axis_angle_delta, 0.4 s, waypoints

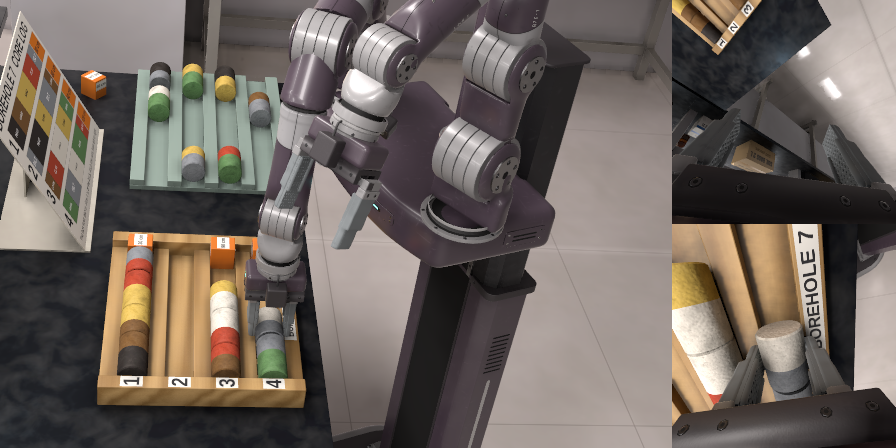R 303 64 892, 0 0 -100, -94 33 -1, 46. L 379 299 1294, 37 13 -92, -32 95 0, 94. Base. Camera 922 1259 2080, -42 -70 -58, -89 43 13

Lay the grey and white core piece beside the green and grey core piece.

right position: 0.1 0.3 -0.1; rotation: 0.70 -0.71 -0.06 0.1; gripper: 3.3
left position: 0.0 0.0 0.0; rotation: 0.09 -0.99 -0.08 0.1
base: 0.0 0.0 0.0
